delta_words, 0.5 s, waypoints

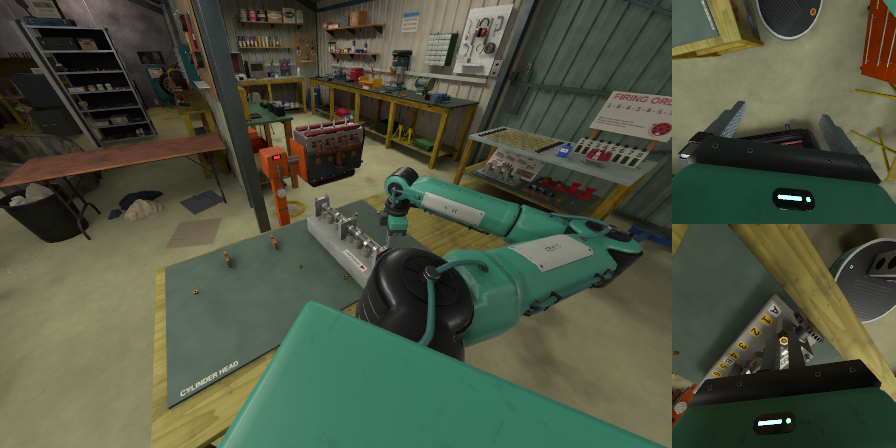R 173 488 525, 0 100 0, -2 0 -100, 11. L -420 93 -222, 1 100 0, 17 -1 -98, 110. Base. Head -66 38. Camera 667, 0 62 78, 100 0 0

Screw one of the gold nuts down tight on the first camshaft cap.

R left 1 ccw 22 open 11 L near 1 B500500500 E500500
